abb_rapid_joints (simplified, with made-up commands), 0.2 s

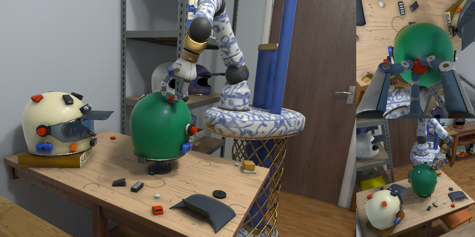R joints 1 29 42 102 136 -72 -32, 481 139 313, 13 -38 -92, -1 -93 38, 19, tips 0 -13 144, 19 7 146, -18 9 145. Torso joints 589. Base. Camera 908 915 429, -49 -84 -21, -87 49 5
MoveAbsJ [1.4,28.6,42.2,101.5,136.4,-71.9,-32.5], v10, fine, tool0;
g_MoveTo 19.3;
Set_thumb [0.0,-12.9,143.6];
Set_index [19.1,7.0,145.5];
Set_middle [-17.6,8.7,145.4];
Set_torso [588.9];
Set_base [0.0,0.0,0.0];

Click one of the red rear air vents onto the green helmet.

MoveAbsJ [1.7,28.7,42.1,101.9,136.5,-71.5,-32.5], v20, fine, tool0;
g_MoveTo 4.4;
Set_thumb [0.0,-6.8,140.6];
Set_index [-2.9,3.9,135.4];
Set_middle [1.8,2.7,136.5];
Set_base [0.0,-0.2,0.0];
